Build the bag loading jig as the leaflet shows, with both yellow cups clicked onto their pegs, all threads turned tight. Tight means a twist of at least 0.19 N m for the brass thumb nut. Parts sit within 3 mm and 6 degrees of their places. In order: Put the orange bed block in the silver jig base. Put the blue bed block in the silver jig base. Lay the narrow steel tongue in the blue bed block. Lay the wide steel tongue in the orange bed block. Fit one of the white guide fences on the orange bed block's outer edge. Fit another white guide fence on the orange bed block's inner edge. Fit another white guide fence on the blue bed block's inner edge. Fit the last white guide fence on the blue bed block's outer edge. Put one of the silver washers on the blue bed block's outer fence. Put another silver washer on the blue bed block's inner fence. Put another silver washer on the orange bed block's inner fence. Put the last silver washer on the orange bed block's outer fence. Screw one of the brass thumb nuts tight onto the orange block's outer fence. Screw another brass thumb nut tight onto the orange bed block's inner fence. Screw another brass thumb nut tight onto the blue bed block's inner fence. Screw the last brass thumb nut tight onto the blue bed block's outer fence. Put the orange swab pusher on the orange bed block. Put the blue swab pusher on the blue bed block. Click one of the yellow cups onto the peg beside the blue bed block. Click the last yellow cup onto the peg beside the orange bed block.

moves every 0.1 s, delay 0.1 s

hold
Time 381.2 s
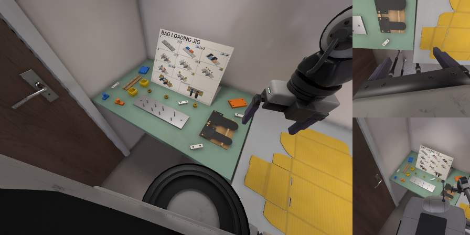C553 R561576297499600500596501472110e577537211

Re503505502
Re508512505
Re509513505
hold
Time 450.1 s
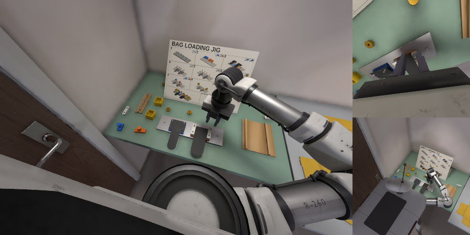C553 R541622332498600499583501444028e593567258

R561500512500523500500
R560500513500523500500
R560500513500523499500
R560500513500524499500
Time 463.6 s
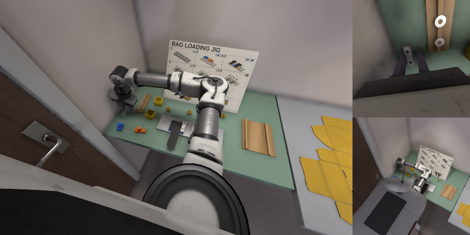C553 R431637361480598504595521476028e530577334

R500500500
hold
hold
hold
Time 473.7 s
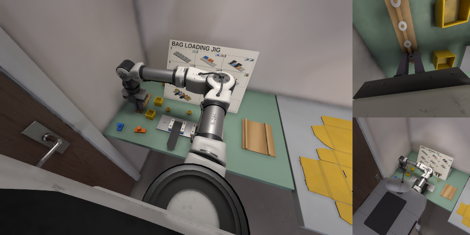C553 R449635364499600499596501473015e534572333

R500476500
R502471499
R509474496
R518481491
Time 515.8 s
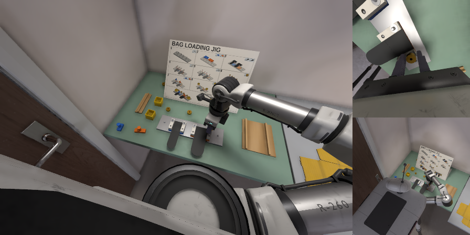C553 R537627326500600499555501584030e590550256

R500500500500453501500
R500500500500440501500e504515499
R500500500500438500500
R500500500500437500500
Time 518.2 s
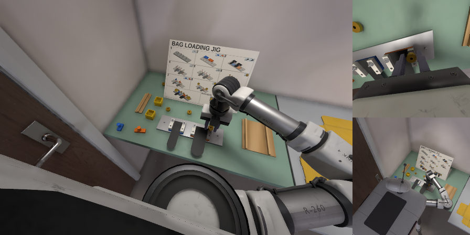C553 R537627326499600499598500479030e593571256

R500500500500442500500
R500500500500462500500
R500500500500484500500
hold
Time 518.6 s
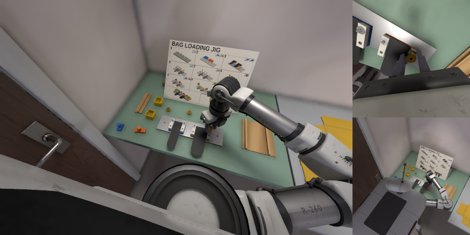C553 R537627326499600499590501544030e593573256

hold
R500500500500500500470
hold
hold
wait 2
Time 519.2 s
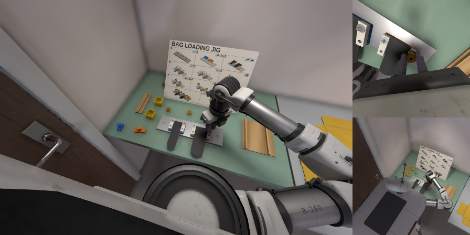C553 R537627326499600499589501545024e593573256

hold
R500500500500505500500
R500501500500525500500
R500501500500547500500
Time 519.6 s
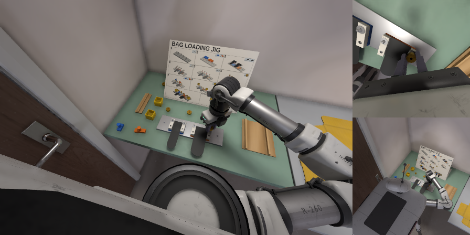C553 R537627326499600499592501540023e593573256

R500501500500560499500e500496500
R500501500500563499500
R500501500500563500500
R500501500500563500500
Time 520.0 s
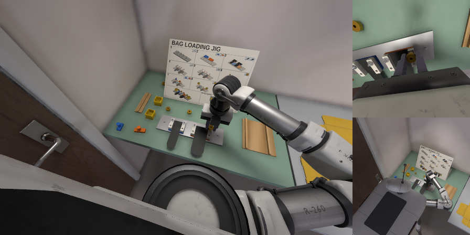C553 R537626326499600499592500460023e593571256

R500501500500563499500e499495502
R499501500499563499500
R499501500499563500500
R499501500500563500500
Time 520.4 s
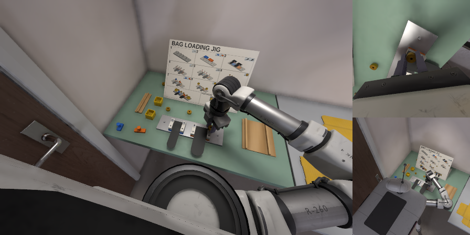C553 R537626326499600499527499404023e593569256

R499501500500563499500
R499500500500563500500e499495501
R499500501500563500500
R499501501500563500500
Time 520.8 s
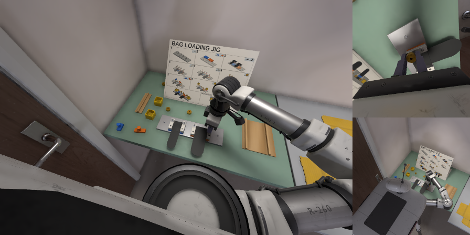C553 R537627326499600499442499418023e593566255

R499501501500563500500
R499501501500563500500
R499501501500563499500
R499501501500563499500
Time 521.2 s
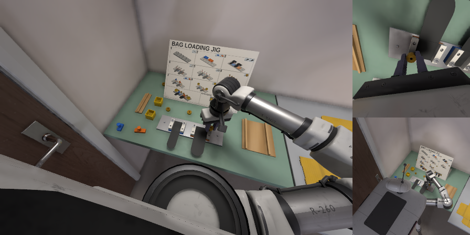C553 R537627326499600499400499493023e593563255

R499501501500563500500e499492500
R500500501500563500500
R500501501500563500500
R500501501500563499500
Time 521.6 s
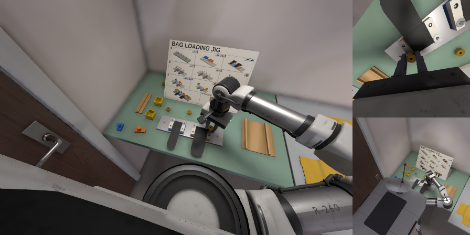C553 R537627326499600499431500573023e592559255

R500501501499563499500e498490503
R500501501499563499500
R500501501499563500500
R500500500500559500500
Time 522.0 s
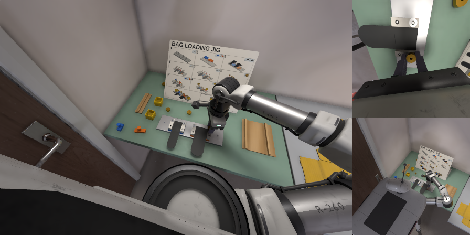C553 R537627326499600499513501599023e591554255

R500500500500539500500
hold
hold
hold
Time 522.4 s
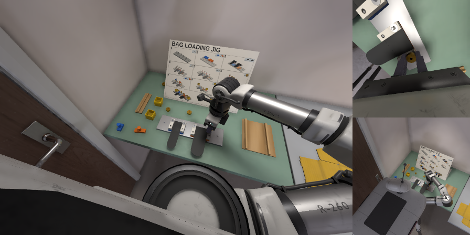C553 R537627326499600499555501583023e590551255

R500500500499500500510
R500500500499500500507
hold
R500500500500500500500
hold
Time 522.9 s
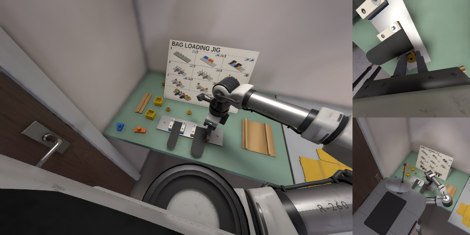C553 R537627326499600499555501583032e590550256

hold
R500500500500487500500
R500500500500463500500e503511500
R500500500500445500500
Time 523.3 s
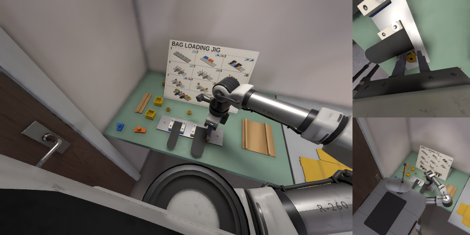C553 R537627326499600499545501590030e590551256

R500501500500438500500
R500500500500437501500
R500500500500437501500
R500500500500437500500e502513501
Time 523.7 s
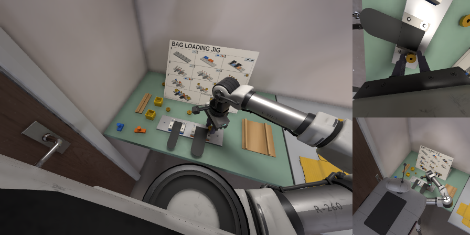C553 R537627326499600499461501592030e592556256

R500500500500437500500
R500500500500437501500
R500500500500437501500
R500500500500437501500
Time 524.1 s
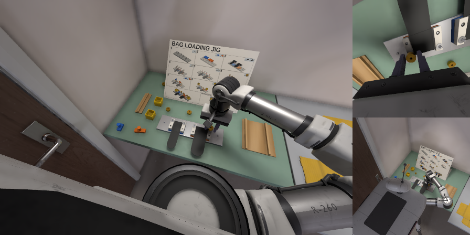C553 R537627326499600498404500528030e592560256

R500500500500437500500
R500500500501437500500
R499500500501437501500e501512500
R500500500500437501500
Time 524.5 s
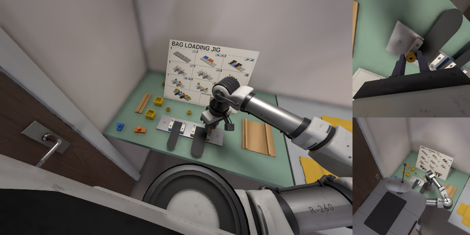C553 R537627326499600499418499443030e593564256

R501500500500437500500
R500501500500437500500
R500500500500438500500
R500500500500438501500e500510501
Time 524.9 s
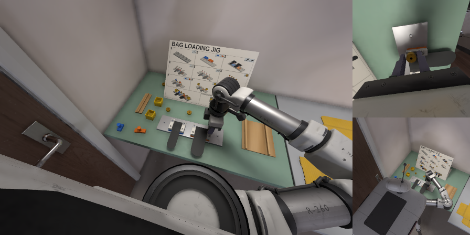C553 R537627326499600499481499402030e593568256

R500500500500437501500
R500500500500437500500
R500500500500437500500
R500500500500437500500
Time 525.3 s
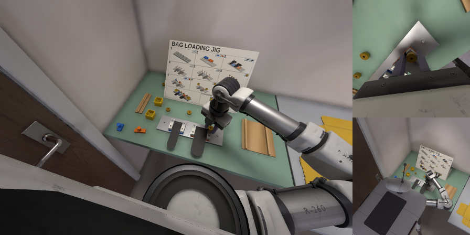C553 R537627326499600499572500430030e593571256

R500500500500437501500
R500500500500437501500e500507500
R500500500500437500500
R500500500500450500500
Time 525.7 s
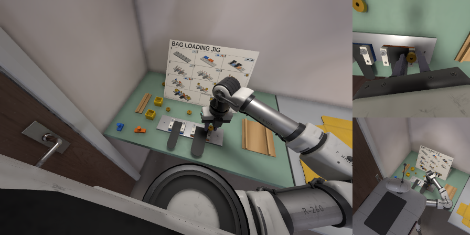C553 R537627326499600499599501512030e593572256

R500500500500474500500
R500500500500492500500
hold
hold
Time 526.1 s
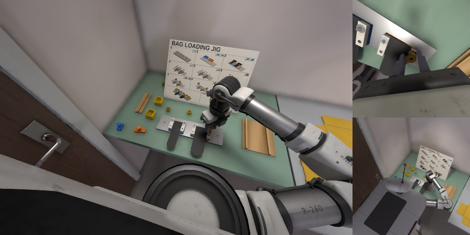C553 R537627326499600499589501545030e593573256

R500500500500501500470
hold
hold
hold
hold
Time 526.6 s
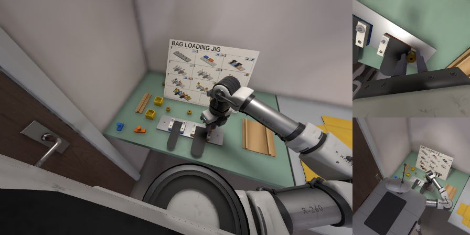C553 R537627326499600499590501544024e593573256

hold
R500500500500513500500
R500500500500536500500
R500500500500555500500e499498501
R500500500500562500500
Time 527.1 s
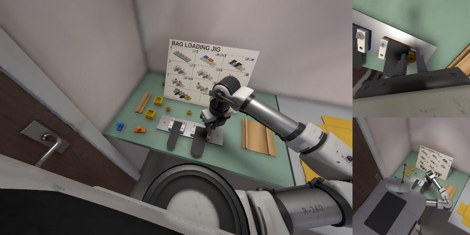C553 R537627326499600499597501524023e593572256

R500500500500563499500
R500500500500563499500
R499500500499563499500
R499500500499563500500e500497501
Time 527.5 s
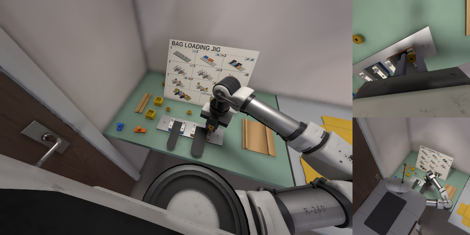C553 R537627326499600499580500441023e593570256

R499500500500563500500
R499500500500563499500
R499500500500563499500
R499500500500563500500
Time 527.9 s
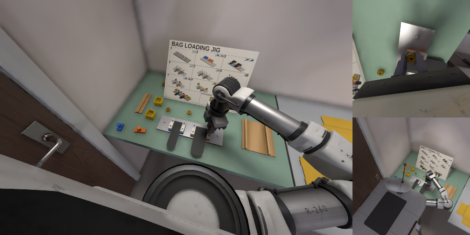C553 R537627326499600499505499400023e593569256

R499500500500563500500
R499500501500563500500
R499500501500563500500e499494501
R499500501500563500500
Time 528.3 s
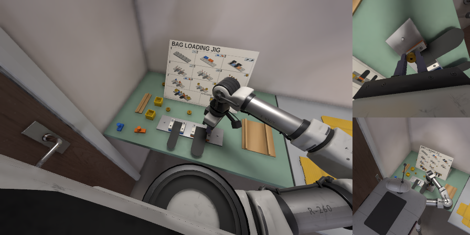C553 R537627326499600499426499433023e593565255

R499500501500563499500
R499500501499563499500
R499500501500563500500e498492502
R500500501500563499500
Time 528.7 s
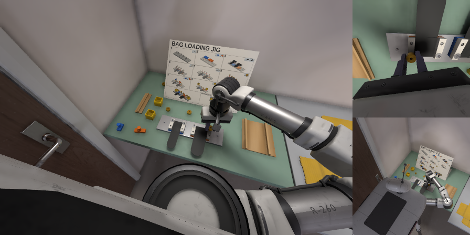C553 R537627326499600499401499515023e592561255

R500500501500563499500
R500500501500563499500
R500500501500563499500e498492502
R500500501500563499500
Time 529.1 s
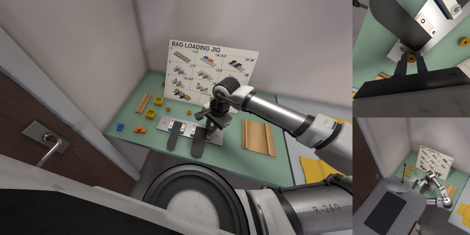C553 R537627326499600499449500586023e592557255

R500500501499563499500
R500500500499563499500
R500500500499550499500
R500500500500526500500
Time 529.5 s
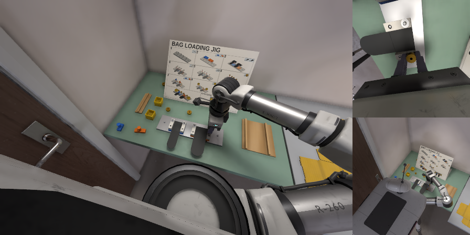C553 R537627326499600499535501594023e591553255

R500500500500508500500
hold
hold
R500500500500500500510
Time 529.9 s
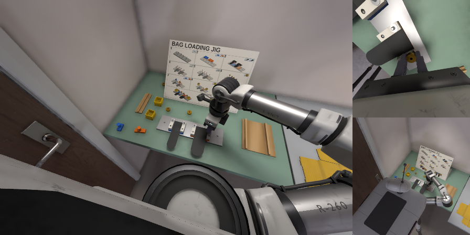C553 R537627326499600499556501583023e591552255

R500500500500500500507
hold
hold
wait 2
R500500500500486500500
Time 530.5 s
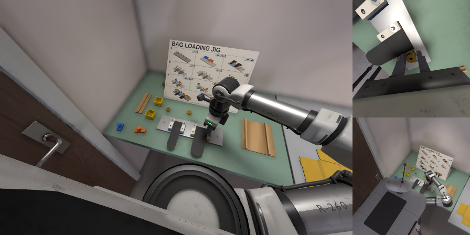C553 R537627326499600499556501583030e591552255

R500500500500463500500
R500500500500445500500
R500500500500438501500e503515500
R500500500500437501500
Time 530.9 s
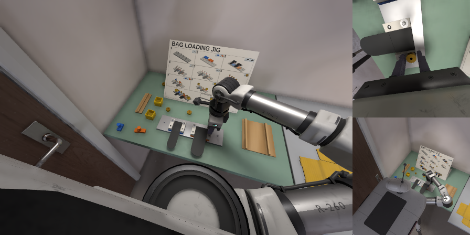C553 R537627326499600499515501599030e591554255

R500501500500437500500
R500500500500437500500
R500500500500437500500
R500500500500437501500e502513500
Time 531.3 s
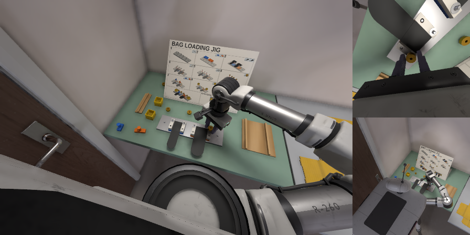C553 R537627326499600499433501574030e592559256

R500500500500437501500
R500500500500437501500
R500500500501437500500
R500500500501437500500
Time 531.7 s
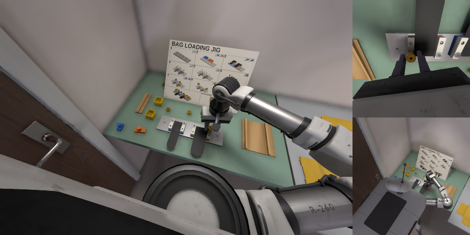C553 R537627326499600498400499495030e593563256

R500500500500437500500
R500500500500437501500e500509501
R500500500500437501500
R500500500500437501500
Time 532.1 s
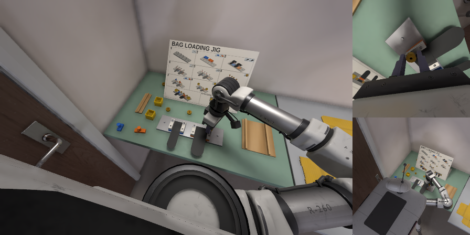C553 R537627326499600499441499419030e593566256

R500500500500437500500
R500500500500437500500e500508502
R500500500500437500500
R500500500500437500500
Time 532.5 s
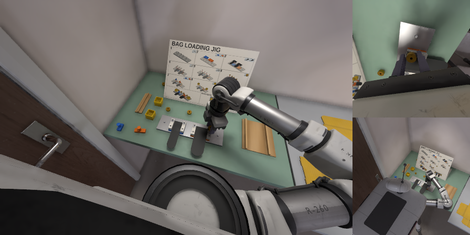C553 R537627326499600499525499403030e593569256

R500500500500437500500
R500500500500437501500
R500500500500438501500
R500500500500438500500
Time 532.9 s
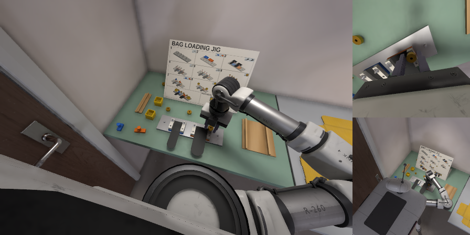C553 R537627326499600499591500458030e593571256

R500500500500437500500e500508502
R500500500500450500500
R500500500500474500500
R500501500500492500500
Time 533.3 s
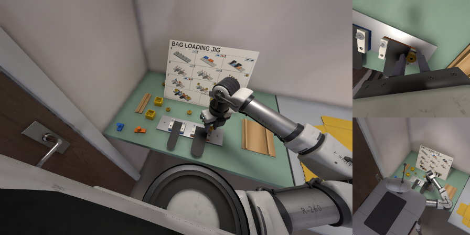C553 R537627326499600499595501532030e593574256

hold
hold
hold
R500499500500500500470
hold
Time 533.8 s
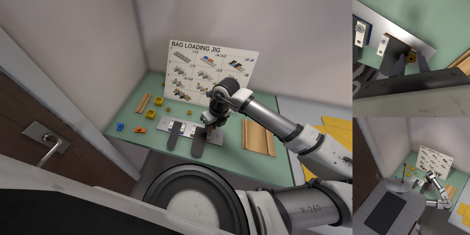C553 R537628326499600499589501545030e593574256

R500500500
hold
hold
hold
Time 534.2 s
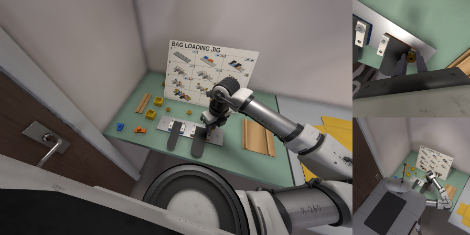C553 R537627326499600499589501545024e593574256

R500501500500514500500
R500501500500537500500
R500501500500555500500
R500501500500562500500
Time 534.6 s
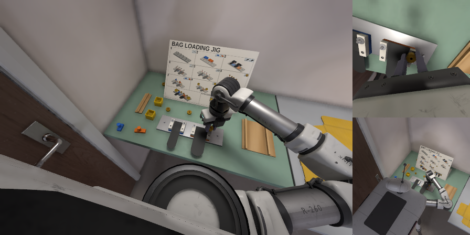C553 R537627326499600499599501514023e593574256

R500501500500563499500
R500501500500563499500
R500501500500563499500e499496502
R499501500499563500500
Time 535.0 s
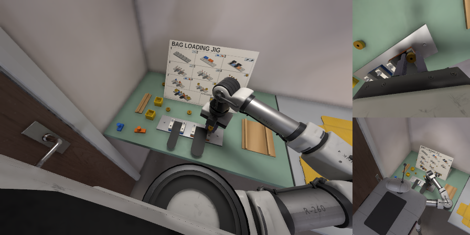C553 R537627326499600499574500432023e593571256

R499501500499563500500
R499501500500563499500
R499501500500563499500
R499501500499563500500
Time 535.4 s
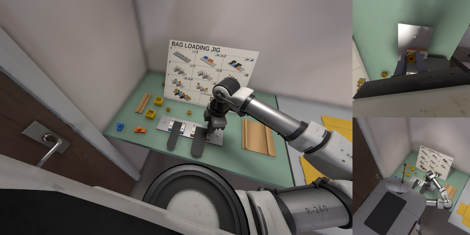C553 R537627326499600499494499400023e593569255

R499501500500563500500e499495501
R499501501500563500500
R499501501500563500500
R499501501500563500500
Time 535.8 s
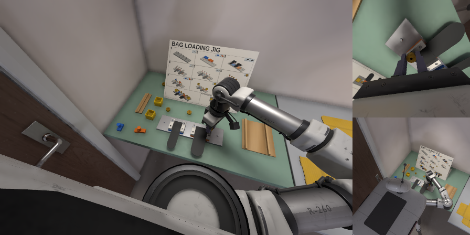C553 R537627326499600499419499441023e593566255

R499501501499563500500
R499501501499563500500e499493502
R499501501500563499500
R500501501500563499500
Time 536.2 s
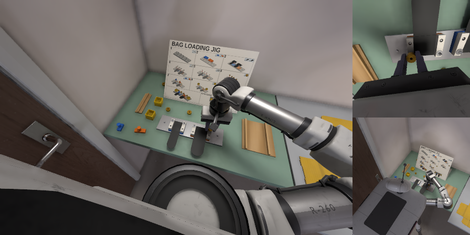C553 R537628326499600499403499526023e593562255

R500501501500563499500
R500501501500563499500
R500501501500563499500e498492502
R500501501499563499500
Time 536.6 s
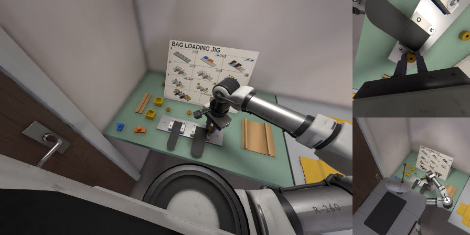C553 R537628326499600499459500591023e592558255

R500501501499563499500
R500501500499563499500
R500500500500550500500
R500500500500527500500
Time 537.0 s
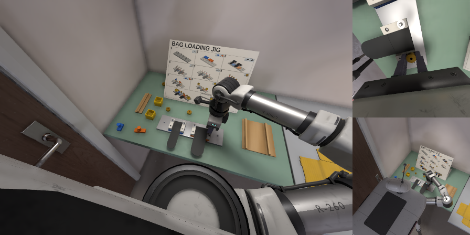C553 R537627326499600499544501590023e591554256

hold
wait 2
R500500500500499500510
R500500500500500500507
hold
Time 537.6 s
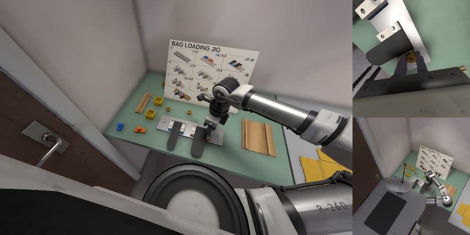C553 R537627326499600499555501583023e591552255

hold
hold
hold
R500500500500487500500
R500500500500463500500e502510501
